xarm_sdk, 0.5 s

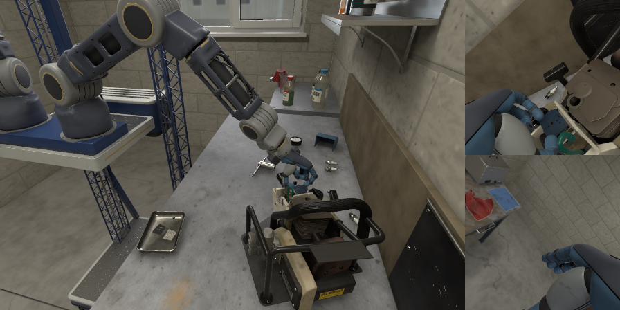R 538 107 555, 0 0 -100, 100 0 0, 81, tips 13 -10 103, 18 89 104, 3 90 105, -11 90 102. L 227 798 149, 15 7 -99, 41 -91 0, 16, tips 14 -20 90, 14 -59 91, 5 -37 56, -8 -35 51. Camera 772 761 566, -83 -22 -51, -25 97 -2
right.set_servo_cartesian([537.9, 106.6, 554.6, -179.9, 0.0, 90.0])
right.set_gripper_position(850)
right.move_thumb(12.5, -10.3, 103.3)
right.move_index(17.8, 89.0, 104.3)
right.move_middle(3.3, 89.6, 105.3)
right.move_ring(-10.6, 89.9, 102.2)
left.set_servo_cartesian([226.6, 798.0, 148.6, -180.0, -9.7, 24.0])
left.set_gripper_position(164)
left.move_thumb(14.5, -19.8, 90.2)
left.move_index(14.5, -59.4, 91.1)
left.move_middle(5.1, -36.6, 56.5)
left.move_ring(-8.2, -34.9, 50.6)

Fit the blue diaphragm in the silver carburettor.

right.set_servo_cartesian([537.7, 106.4, 554.6, -179.9, 0.0, 90.0])
left.set_servo_cartesian([226.3, 798.1, 143.7, -179.9, -9.8, 24.0])
left.set_gripper_position(136)
left.move_thumb(14.5, -21.6, 89.4)
left.move_index(14.8, -57.1, 90.2)
left.move_middle(5.1, -36.6, 56.1)
left.move_ring(-8.2, -34.8, 50.2)
